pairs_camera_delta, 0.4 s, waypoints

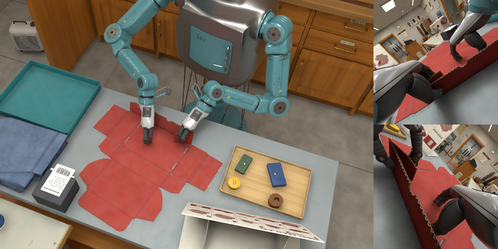R -153 33 1578, -3 59 81, -6 81 -59, 69, tips 15 5 124, 21 89 125, 4 89 125. L -9 38 1548, -27 59 76, 49 -60 64, 22, tips 16 -38 121, 21 -80 126, 4 -69 124. Base. Camera 1337, 3 -57 -82

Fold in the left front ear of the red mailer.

R: position x=-1 y=+5 z=+10 rotation rx=-0.9 ry=-0.2 rz=+0.1 grip=-4 thumb thumb_x=+1 thumb_y=+5 thumb_z=+1 index index_x=+0 index_y=+0 index_z=+0 middle middle_x=+0 middle_y=+0 middle_z=+0 | L: position x=-1 y=+0 z=-2 grip=-22 thumb thumb_x=+0 thumb_y=-11 thumb_z=-2 index index_x=-1 index_y=+11 index_z=-1 middle middle_x=+0 middle_y=+13 middle_z=-4 | base forward=+0 left=+0 turn_left=+0.0
